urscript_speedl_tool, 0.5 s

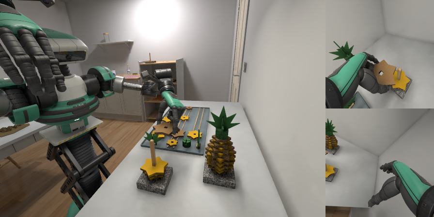R -224 39 275, 0 100 0, 83 0 -56, 96, tips 15 -12 123, 21 106 124, 4 106 125, -13 107 122, -28 104 102. L -5 260 498, -30 92 -27, -64 2 77, 49, tips 15 -4 125, 15 -91 126, 6 -45 62, -10 -43 56, -22 -42 50. Base. Camera 468, -2 35 94, 100 7 0

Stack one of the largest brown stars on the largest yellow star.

speedl(in_tool([0.000, 0.000, 0.000, 0.00, 0.00, 0.00]), a=5) # right
rq_move(0) # right
set_thumb([0.000, 0.000, 0.000]) # right
set_index([0.000, 0.000, 0.000]) # right
set_middle([0.000, 0.000, 0.000]) # right
set_ring([0.000, 0.000, 0.000]) # right
set_little([0.000, 0.000, 0.000]) # right
speedl(in_tool([0.103, 0.003, 0.055, 0.01, -0.09, -0.05]), a=5) # left
rq_move(166) # left
set_thumb([0.000, 0.000, 0.000]) # left
set_index([0.000, 0.000, 0.000]) # left
set_middle([0.000, 0.000, 0.000]) # left
set_ring([0.000, 0.000, 0.000]) # left
set_little([0.000, 0.000, 0.000]) # left
set_base([0.000, 0.000, 0.000])
